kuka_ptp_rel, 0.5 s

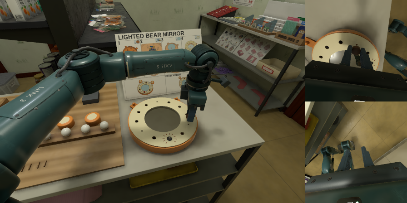R joints 126 80 -110 130 -76 98 54, 316 -316 157, 0 0 -100, -6 -100 0, 30. L joints 90 11 -89 74 -90 91 163, 509 10 81, -1 0 -100, -99 -16 1, 23. Torso joints 309. Base. Head 17 39. Camera 111 25 448, 74 23 -63, 30 -96 0

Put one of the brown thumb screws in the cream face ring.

L: PTP_REL {A1 -0.75, A2 -0.04, A3 -0.42, A4 0.39, A5 -0.55, A6 -0.74, A7 0.43}
L: GRIP(15.6)
